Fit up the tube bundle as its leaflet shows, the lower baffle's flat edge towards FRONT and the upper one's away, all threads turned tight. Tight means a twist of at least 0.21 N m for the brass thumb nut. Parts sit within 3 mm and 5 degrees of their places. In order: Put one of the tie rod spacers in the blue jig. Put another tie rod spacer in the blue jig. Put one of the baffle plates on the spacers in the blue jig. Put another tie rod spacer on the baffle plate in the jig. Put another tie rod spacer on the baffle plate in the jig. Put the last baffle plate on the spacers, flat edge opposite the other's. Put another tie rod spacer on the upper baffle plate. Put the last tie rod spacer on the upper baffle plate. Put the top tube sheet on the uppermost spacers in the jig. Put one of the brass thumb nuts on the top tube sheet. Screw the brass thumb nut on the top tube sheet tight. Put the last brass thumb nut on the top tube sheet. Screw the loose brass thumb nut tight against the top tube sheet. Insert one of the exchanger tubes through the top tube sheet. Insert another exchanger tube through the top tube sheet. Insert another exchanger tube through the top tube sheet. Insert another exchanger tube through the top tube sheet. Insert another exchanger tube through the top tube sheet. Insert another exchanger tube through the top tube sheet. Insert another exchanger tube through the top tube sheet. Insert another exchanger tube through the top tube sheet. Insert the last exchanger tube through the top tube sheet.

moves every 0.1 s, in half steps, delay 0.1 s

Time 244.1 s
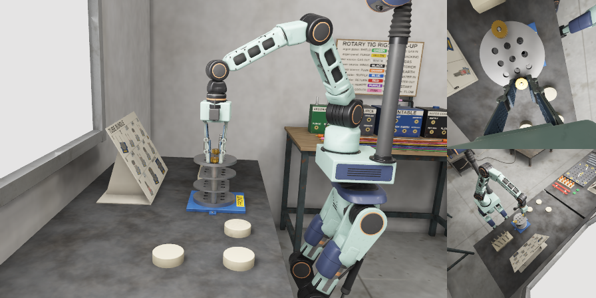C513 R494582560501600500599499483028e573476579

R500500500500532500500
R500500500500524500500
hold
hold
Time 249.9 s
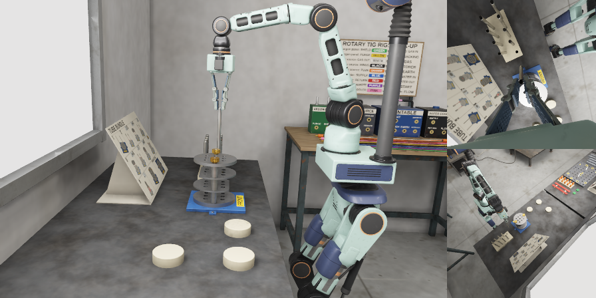C513 R496541608500600501599500486013e584464601

R494446408498484498500
R494452408498482498500
R493480422500486500500
R496522442500492500500
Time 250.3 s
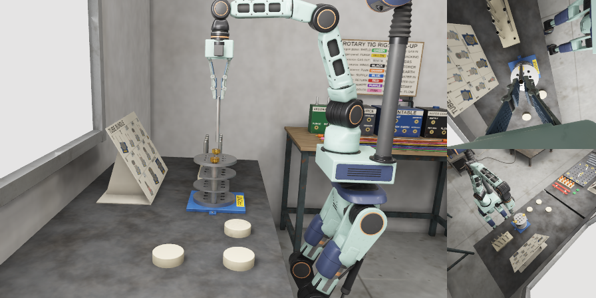C513 R494531588501600500600499497013e582466596

R496546468
R498544486
R500528498
R500516500
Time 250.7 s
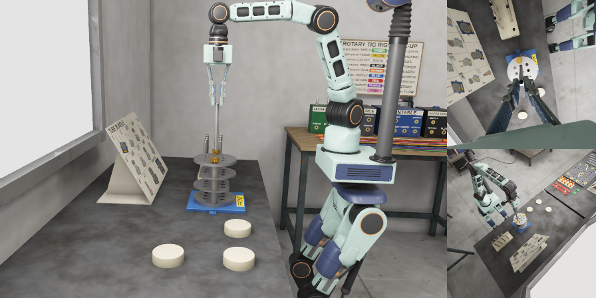C513 R494539582501600501600499499013e581467594

R500510502
R500506500
hold
hold
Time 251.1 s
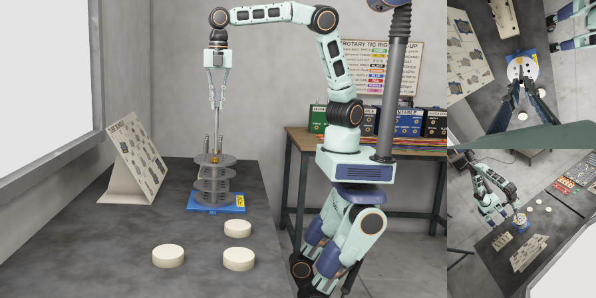C513 R494541582501600500600499499013e581467594

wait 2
R500502500
R500506500
R500508500
R500508500
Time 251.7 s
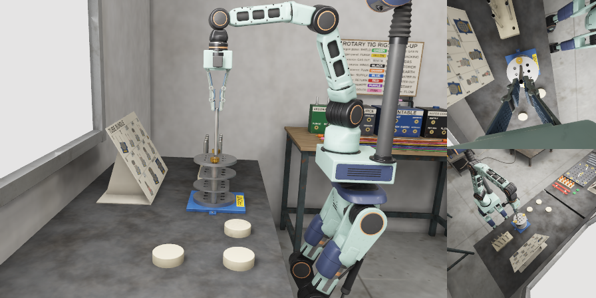C513 R494542582501600500600499499013e581467594

R498508500
R498508500
R500506500
hold
